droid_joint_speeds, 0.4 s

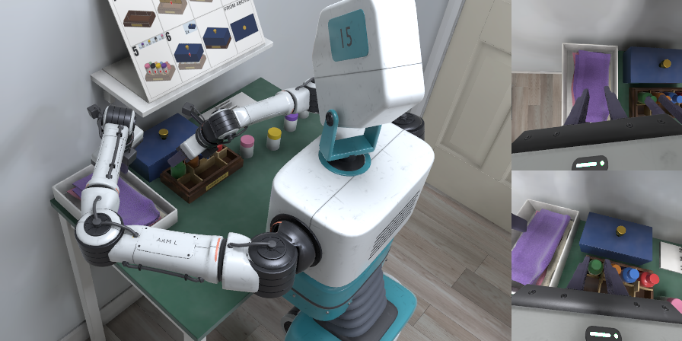R joints 73 21 -81 100 -140 85 -106, 568 -34 100, 59 3 -81, 6 -100 0, 36. L joints 87 34 -83 85 78 -79 -122, 602 150 141, 30 -12 -95, 10 -98 15, 37. Torso joints 328. Base. Camera -263 754 1194, 41 -58 -70, -76 -64 8

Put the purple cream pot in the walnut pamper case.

[0.04, 0.19, 0.17, 0.32, 0.24, 0.29, 0.03, 0.67, 0.00, 0.00, 0.00, 0.00, 0.00, 0.00, 0.00, 0.71, -0.001, 0.000, 0.000, 0.000]
